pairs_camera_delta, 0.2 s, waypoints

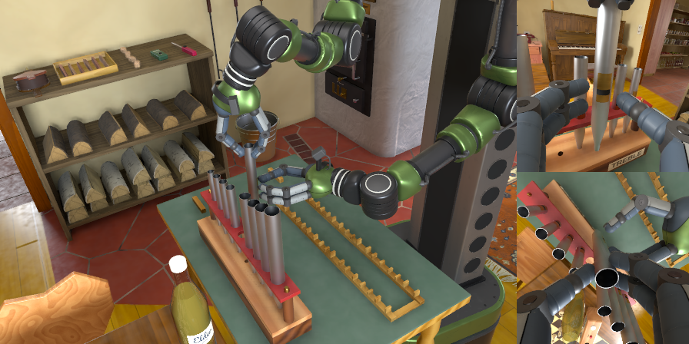R -22 -46 904, 17 82 55, 98 -11 -14, 12, tips 0 -15 145, 12 14 146, -12 14 146. L 16 27 957, -100 9 3, -2 -56 83, 27, tips 0 22 145, 12 -22 147, -12 -22 146. Base. Camera 767, -8 -82 -56

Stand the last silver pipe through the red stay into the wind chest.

R: position x=-4 y=-5 z=-34 rotation rx=-0.9 ry=-7.5 rz=-5.0 grip=-12 thumb thumb_x=+0 thumb_y=+14 thumb_z=-6 index index_x=+0 index_y=-11 index_z=-4 middle middle_x=+0 middle_y=-12 middle_z=-4 | L: position x=+21 y=-4 z=+1 rotation rx=+1.0 ry=-1.3 rz=-5.0 grip=+3 thumb thumb_x=+0 thumb_y=+3 thumb_z=+0 index index_x=+0 index_y=-2 index_z=+0 middle middle_x=+0 middle_y=-2 middle_z=+0 | base forward=+0 left=+0 turn_left=+0.0
